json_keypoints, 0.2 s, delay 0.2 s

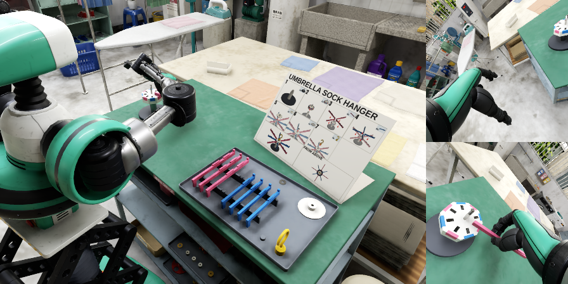R 605 101 969, 8 -6 -100, 100 3 7, 3, tips 14 38 124, 23 56 125, 7 56 125, -10 43 56, -22 41 51. L 397 563 1132, 0 0 -100, -100 0 0, 96, tips 15 12 123, 24 -105 124, 6 -106 125, -10 -40 68, -22 -38 62. Base. Camera -218 -692 1578, 66 44 -61, 56 -83 0
{"right": {"points": [596.3, 108.1, 1088.9, 593.9, 100.4, 968.6, 616.9, 101.1, 970.3], "thumb": [14.3, 38.0, 124.2], "index": [23.4, 55.9, 125.4], "middle": [6.6, 56.3, 125.3], "ring": [-10.0, 43.2, 55.8], "little": [-21.9, 41.4, 50.7]}, "left": {"points": [396.5, 563.0, 1251.9, 338.6, 562.7, 1131.8, 454.6, 562.8, 1131.9], "thumb": [15.1, 12.3, 123.0], "index": [23.9, -105.4, 124.4], "middle": [5.9, -106.2, 125.3], "ring": [-10.1, -40.2, 67.5], "little": [-21.6, -38.5, 62.5]}, "base": [0.0, 0.0, 0.000]}

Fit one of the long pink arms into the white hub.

{"right": {"points": [596.4, 108.9, 1088.3, 592.9, 101.0, 967.9, 618.1, 101.8, 969.8], "thumb": [14.3, 36.4, 124.4], "index": [23.7, 57.5, 125.5], "middle": [6.3, 58.0, 125.4], "ring": [-10.1, 43.4, 55.6], "little": [-21.1, 40.6, 51.1]}, "left": {"points": [396.7, 563.2, 1251.7, 349.1, 563.0, 1131.7, 444.4, 563.0, 1131.7], "thumb": [15.1, -2.7, 124.2], "index": [23.8, -87.4, 125.2], "middle": [5.9, -90.9, 125.3], "ring": [-10.2, -40.2, 65.7], "little": [-20.7, -38.6, 59.3]}}
